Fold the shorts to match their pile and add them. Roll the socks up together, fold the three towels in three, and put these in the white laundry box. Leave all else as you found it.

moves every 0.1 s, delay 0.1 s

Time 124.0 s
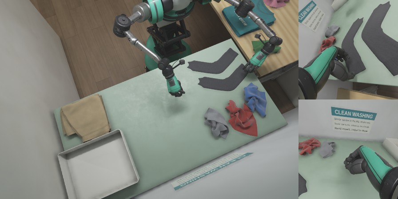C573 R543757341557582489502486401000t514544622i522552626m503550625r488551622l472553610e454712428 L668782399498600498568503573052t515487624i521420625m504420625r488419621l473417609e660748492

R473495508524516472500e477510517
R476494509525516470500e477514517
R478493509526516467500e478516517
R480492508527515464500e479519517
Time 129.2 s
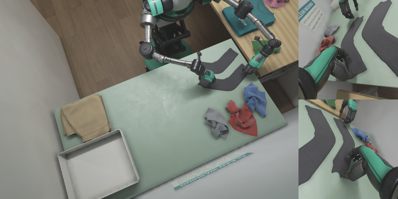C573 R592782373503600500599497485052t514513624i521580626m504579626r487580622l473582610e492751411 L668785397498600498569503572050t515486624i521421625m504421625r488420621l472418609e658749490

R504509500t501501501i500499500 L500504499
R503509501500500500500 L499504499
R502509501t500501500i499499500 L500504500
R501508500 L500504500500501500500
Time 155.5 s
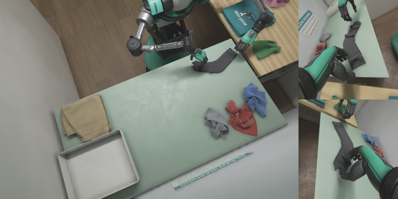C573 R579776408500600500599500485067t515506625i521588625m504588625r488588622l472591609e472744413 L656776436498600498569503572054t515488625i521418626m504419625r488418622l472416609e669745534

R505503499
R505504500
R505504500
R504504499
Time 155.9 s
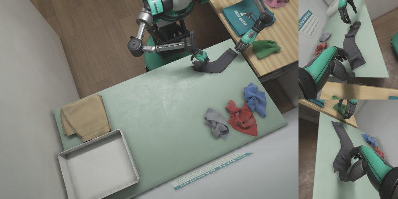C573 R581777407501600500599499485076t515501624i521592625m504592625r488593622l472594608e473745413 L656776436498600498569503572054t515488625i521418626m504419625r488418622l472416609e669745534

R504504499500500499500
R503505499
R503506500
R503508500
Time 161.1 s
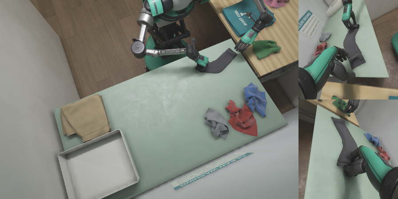C573 R589792406506600499599494485009t515535625i521558626m504559625r488553622l472555609e477751413 L656776436498600498569503572054t515488625i521418626m504419625r488418622l472416609e669745534

Ri500497499m500494500
Ri500498499m500494499
R499502501m500493499
Rt500517495i499491497m500496498r499500500l500501500
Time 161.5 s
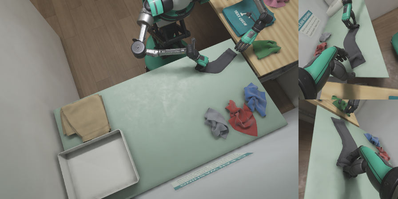C573 R589792406506600499599494485007t516533626i521556626m504555626r488548622l472549610e477751413 L656776436498600498569503572054t515488625i521418626m504419625r488418622l472416609e669745534

Rt502530488i499484494m501493496r500501500
Rt504540481i498479491m501490494r501500500
Rr501499500
Rr500499500
Rt503538481
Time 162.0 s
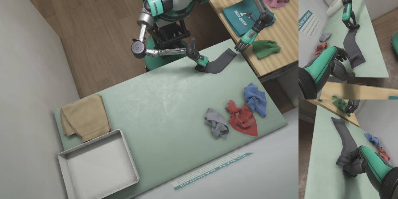C573 R589792406506600499599494485004t517536625i524555626m504554626r488549622l472550610e477751413 L656776436498600498569503572054t515488625i521418626m504419625r488418622l472416609e669745534

R500499500501500501500
R501496500501500503500
R501493500501500505500
R501491500501500506500
R502491500501500505500
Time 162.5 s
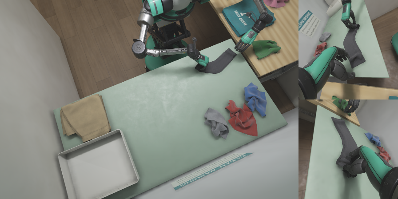C573 R589791406502600500599498485004t517536625i524556626m504554626r487549622l472550610e479750412 L656776436498600498569503572054t515488625i521418626m504419625r488418622l472416609e669745534

R502492500500500505500
R503492499501500507500
R504492499501500510500
R506493499502500512500l500499500
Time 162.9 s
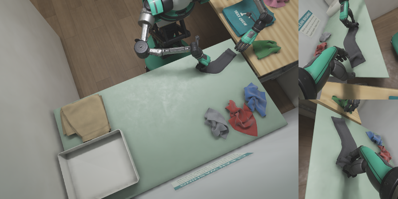C573 R589788406496600501599504485004t517536625i524555626m504554626r487549622l472550610e484748411 L656776436498600498569503572054t515488625i521418626m504419625r488418622l472416609e669745534

R507493499502500512500
R508493499502500512500
R508494498501500512500
R509495498501500512500
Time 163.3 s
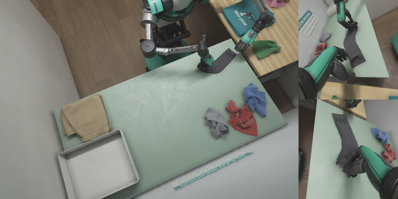C573 R592784406478597504596523485003t517536625i524555626m504554626r487549622l472549610e495743410 L656776436498600498569503572054t515488625i521418626m504419625r488418622l472416609e669745534

R510496498502500512500i495479491r500499500
R510499499502500512500
R510500498501500511500
R510501498501500510500r500499499
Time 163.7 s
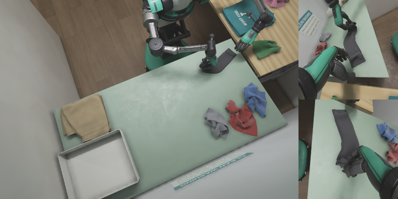C573 R594783405463593506592537486003t517536625i524555626m504554626r487548622l472549610e508739410 L656776436498600498569503572054t515488625i521418626m504419625r488418622l472416609e669745534

R511501498501500510500
R512502498501500510500
R512503498501500510500
R511504498501500510500
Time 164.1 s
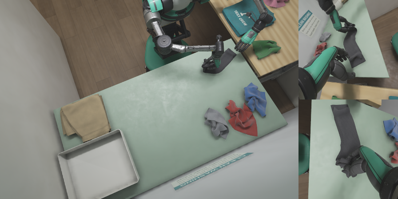C573 R599783404448585508584553487003t517536625i524554626m504554626r487548622l472549610e520737414 L656776436498600498569503572054t515488625i521418626m504419625r488418622l472416609e669745534

R509504498501500511500
R507503499501500508500
R506503499
R504504499
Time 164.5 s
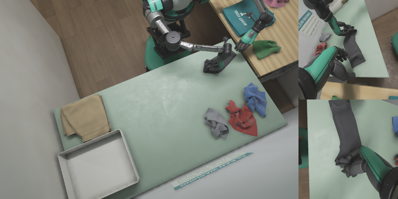C573 R602785404437577510576564488003t517536625i524554626m504554626r487548622l472549610e533736420 L656776436498600498569503572054t515488625i521418626m504419625r488418622l472416609e669745534

R503506500
R502505500
hold
hold
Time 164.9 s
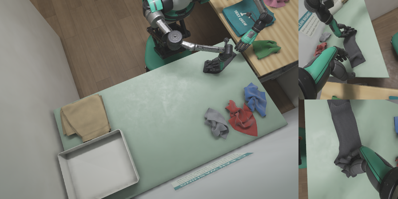C573 R604787404436577510576564488003t517536625i524554626m504554626r487548622l472549610e535737421 L656776436498600498569503572054t515488625i521418626m504419625r488418622l472416609e669745534

hold
Rt502533484i496483492m501492495r500502500l500503500
Rt500515493i497497497m501502498r500511501l499510501
Rt498494499i498511500m500511500r500516501l500520500
Rt498488500i498514500m500512500r500517501l500516500
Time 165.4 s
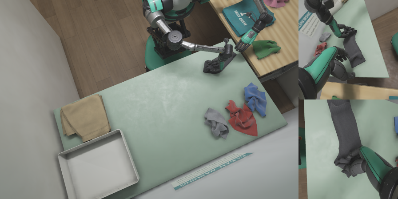C573 R604787404437577510576564488004t517536625i524555626m504555625r487551622l472552610e535737421 L656776436498600498569503572054t515488625i521418626m504419625r488418622l472416609e669745534

Rt499485500i498513499m500513500r501509499l501509499
Rt499491500i498507499m500507500r500507499l501506499
Rt500497500i499502500m500502500
hold
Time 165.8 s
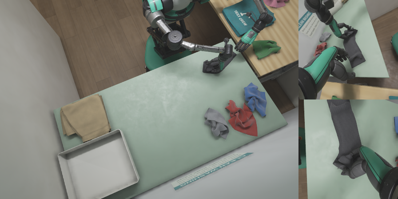C573 R604787404436577510576564488031t515524624i521570625m504570625r488567622l472569609e535737421 L656776436498600498569503572054t515488625i521418626m504419625r488418622l472416609e669745534

R500499500t500501500i500499500
Ri500499500
hold
R500499500
R501498500
hold
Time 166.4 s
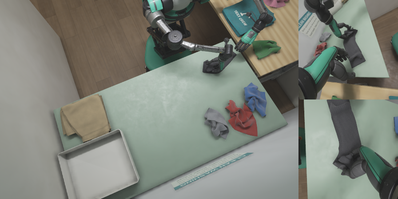C573 R604787404436577510576564488030t515524624i521569625m504569625r487570622l473572609e535737421 L656776436498600498569503572054t515488625i521418626m504419625r488418622l472416609e669745534

R501498500
R501498500
R501498500
R501498500
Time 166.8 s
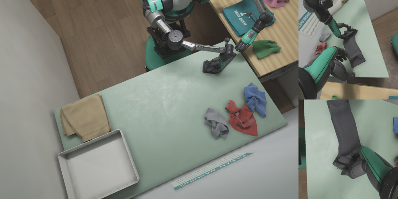C573 R604786404436577510576564488030t515524624i521569625m504569625r487570622l473572609e535737421 L656776436498600498569503572054t515488625i521418626m504419625r488418622l472416609e669745534

R503498500
R505497500
R507496499
R510495498
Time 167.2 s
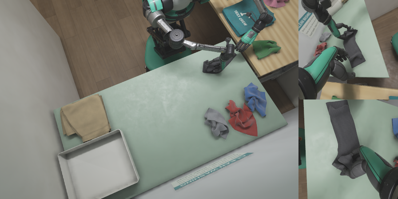C573 R606785403436576510576564488030t515524624i521569625m504569625r487570622l473572609e537736422 L656776436498600498569503572054t515488625i521418626m504419625r488418622l472416609e669745534

R512494498
R513493498
R511492498
R508492499
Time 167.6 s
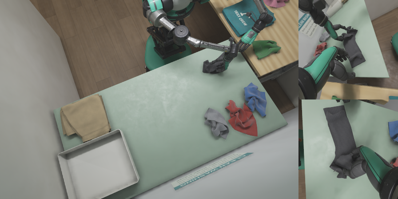C573 R611783403436576511575565488030t515524624i521569625m504569625r487570622l473572609e544735428 L656776436498600498569503572054t515488625i521418626m504419625r488418622l472416609e669745534

R504489499499500497500
R500485500498500493500
R497481500498500489500e467490472
R495478501498500488500e465488474
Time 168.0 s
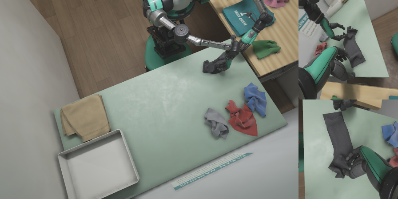C573 R612778402441580509579559487030t515524624i521569625m504569625r487570622l473572609e544732428 L657776436498600498569503572054t515488625i521418626m504419625r488418622l472416609e669745534

R495478502499500489500e468490480
R495480502499500489500
R492486501498502489500
R488490500498504490500
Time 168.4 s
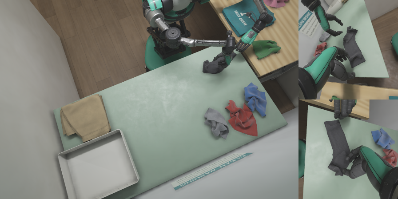C573 R611770403455589507588545486030t515524624i521569625m504569625r487570622l473572609e531729419 L656776436498600498569503572054t515488625i521418626m504419625r488418622l472416609e669746534

R479494500498506490500
R471495500498506490500
R463496499498506491500
R458496498498506491500
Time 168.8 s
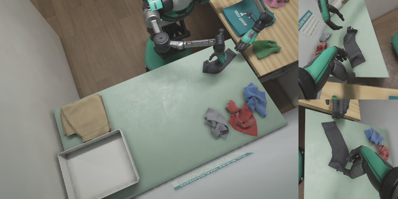C573 R604768402468594506592533478030t515524624i521569625m504569625r487570622l473572609e514730412 L656776436498600498569503572054t515488625i521418626m504419625r488418622l472416609e669745534

R454496497498506491500e441505495
R452497495498506491500e439505501
R454497493499506491500e441506506
R456497491498506491500
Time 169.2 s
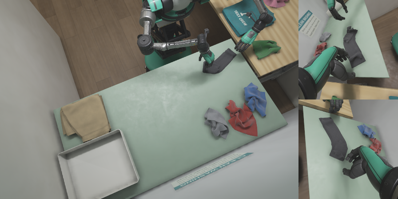C573 R584766400483598504593517468030t515524624i521569625m504569625r487570622l473572609e490732410 L656776436498600498569503572054t515488625i521418626m504419625r488418622l472416609e669745534

R459498489498507493500
R463496487499508496500
R465497486499510497500
R465496485499510497500
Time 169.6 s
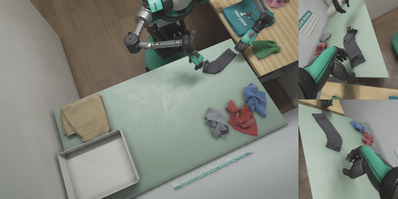C573 R568765395493600503590508458030t515524624i521569625m504569625r487570622l473572609e469735414 L656776436498600498569503572054t515488625i521418626m504419625r488418622l472416609e669745534

R464497484498510498500
R464497483498510498500
R464497482499511497500
R464496481499511497500
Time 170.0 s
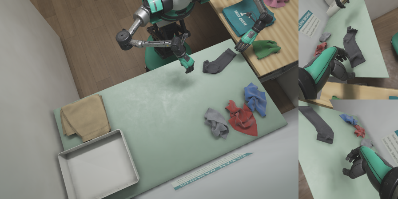C573 R556764389497600501584503446030t515524624i521569625m504569625r487570622l473572609e456736421 L656776436498600498569503572054t515488625i521418626m504419625r488418622l472416609e669745534

R473497485499508498500
R487499492
hold
hold
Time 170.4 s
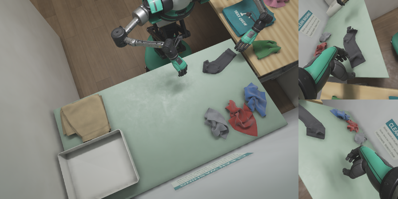C573 R545763382501600500578500437030t515524624i521569625m504569625r487570622l473572609e448736426 L656776436498600498569503572054t515488625i521418626m504419625r488418622l472416609e669745534

R503500501i500499500r500499500l500499500 Lt500499500m500501500r500501500l500501500
R517500505500497500500t500504500i500495500m500495500r500495500l500495500e511496491 L496500497t500493500i500506500m500506500r500506500l500506500
R532501509500494500500i500495500 L493501494t500488500i500512500m500512500r500512500l500512500
R541502510500492500500t500504500i500494500m500495500r500495500l500495500 L492503493t500488500i500512500m500512500r500512500l500512500
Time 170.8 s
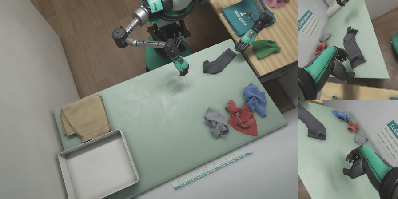C573 R549763384500600500580500440025t515526624i521566626m504567625r487567622l472569609e450736425 L655776435498600498569503572047t515484625i521422626m504422625r488422622l472420609e669745533

R542503510500491500500t500504500i500495500m500495500r500495500l500495500 L493503493t500489500i500513500m500512500r500513499l500512500
R541503510499492500500t500504500i500497500 L493503493t500490500i500506500m500505500r500506500l500505500
R540504511499492500500t500504500 L493503494t500496500i500506500m500505500r500505500l501505500
R540505510500492500500t500505499i500496499 L494504495t500498500i500502500m500501500l501503500
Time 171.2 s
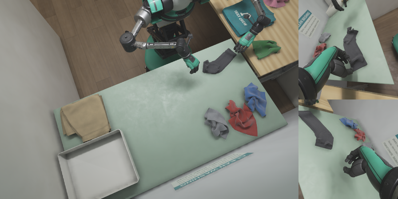C573 R566765388500600500586500449015t515531624i521561626m504561625r487562622l472563609e462736417 L653778432498600498569503572020t515471625i521435626m504435625r488436622l472433609e669747530

R539506509500492500500t500501500i501500500e532500488 L494504495t500493498i500506499m500504499l500503500
R538506509500492499500i500501500e531499490 L495504496t500498500i500502500m500502500
R538505509499492499500 L496504497t500493498i500504499m500502499
R537507509500492499500 L497504498t500501500i500499500m500501500
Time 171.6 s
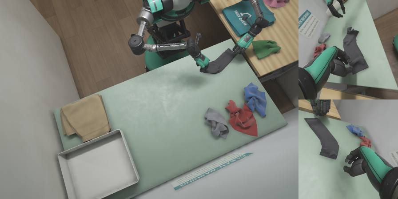C573 R581767391500600500591501458012t515533624i521560625m504561625r487561622l472563609e476736412 L651779431498600498569503572012t515466624i521440625m504438625r488438622l472436609e669748529

R537507508500492500500 L499504498
R538508508500493500500 L499504499t500503501
R540509509499495499500 L500505500
R541510509499495499500e536501500 L500505501
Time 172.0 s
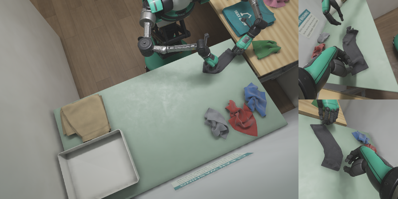C573 R598771396499600501595501470013t515533624i521561625m504561625r487561622l472563609e490738409 L650781430498600498569502572013t515467624i521439625m504439625r488438622l472436609e669749528

R542512509500495499500e538501502 L500505501
R542513508500496499500e539503503 L500505500
R541516508499496499500e538506505 L500506500e501499502
R537515506499495500500 L500506500
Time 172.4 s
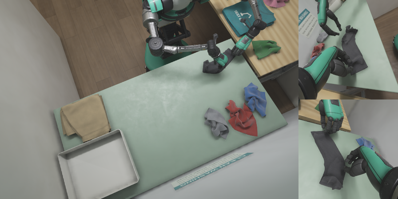C573 R616776400500600501597501476013t515533624i521561625m504561625r487561622l472563609e506739410 L650784430498600498569503572013t515468624i521439625m504439625r488438622l472436609e669749528

R531513505499495499500 L500505500
R522513505500496499500 L499507501
R514512503500496499500 L499506501
R507511501 L500505500
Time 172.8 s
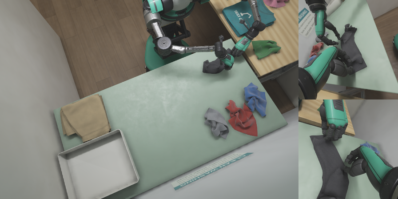C573 R627782402500600501598501483013t515533624i521561625m504561625r487561622l472563609e518742413 L650787430498600498569503572013t515468624i521439625m504439625r488438622l472436609e669749529

R502510500 L500505500
R500509500 L500505500
R499508500 L499505500
R499508500 L500506500
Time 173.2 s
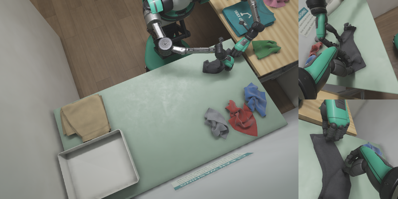C573 R629786402500600500599500484013t515533624i521561625m504561625r487561622l472563609e520744414 L650789430498600498569503572013t515468624i521439625m504439625r488438622l472436609e669749529

R499508500 L500506500
R500508500 L500505500
R500507500 L499504500
hold
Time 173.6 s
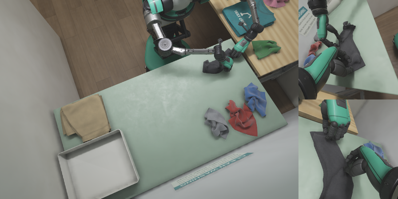C573 R628790402500600500599500484013t515533624i521561625m504561625r487561622l472563609e520746414 L650791430498600498569503572013t515468624i521439625m504439625r488438622l472436609e669750529

hold
L500501501m500499501
hold
Li500499501m500498501
hold
R495500501 L500501500
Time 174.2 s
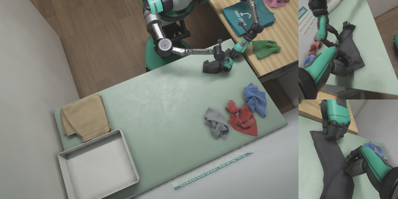C573 R628790402500600500599500484013t515533624i521561625m504561625r487561622l472563609e520746414 L650792430498600498569503572013t515468624i521439625m504439625r488438622l472436609e669750529

R488500502 Li501498500
R482500503
R480499504e480497494 L499501500500500500500
R481500504
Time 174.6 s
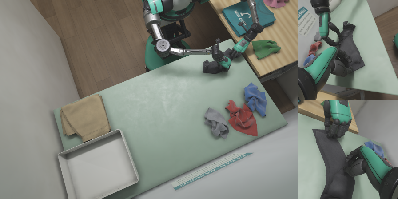C573 R624790402500600500599500484013t515533624i521561625m504561625r487561622l472563609e515747413 L650792430498600498569503572013t515468624i521439625m504439625r488438622l472436609e669750529

R481499504
R481500504
R481500503
R481500503 Li499499500
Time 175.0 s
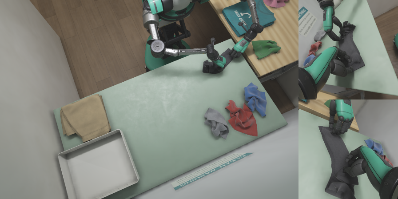C573 R616790404501600500599499484013t515533624i521561625m504561625r487561622l472563609e507746411 L650792430498600498569503572014t515468624i522439625m504439625r488438622l472436609e669750530

R481500503
R481500504
R482500504 Lm500498501
R482500503
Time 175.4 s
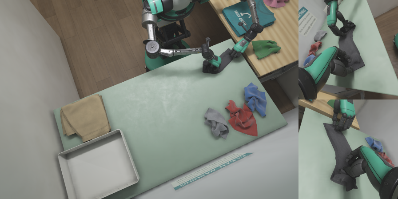C573 R609790405500600500599499484013t515533624i521561625m504561625r487561622l472563609e499747410 L650792430498600498569503572014t515468624i521439625m504439625r488438622l472436609e669750530

R482500503
R481500503
R482499503 Li501499501
R482500503
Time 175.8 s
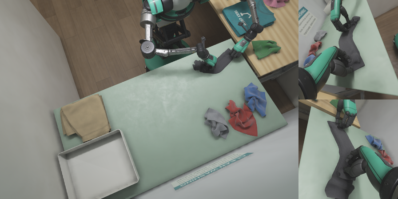C573 R601790406501600500599499484013t515533624i521561625m504561625r487561622l472563609e491747410 L650792430498600498569503572014t515468624i521439625m504439625r488438622l472436609e669750530

R482501503e483496502
R482501503
R483500504
R482501504 Li500499500
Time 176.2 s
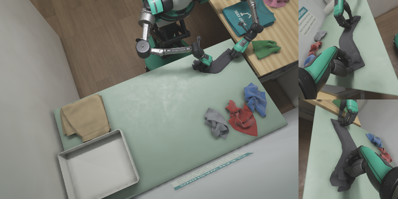C573 R594790407501600500599499484013t515533624i521561625m504561625r487561622l472563609e484746411 L650791430498600498569503572014t515468624i521438626m504438625r488438622l472436609e668750530

R482501503
R481501503
R481500503
R479500504
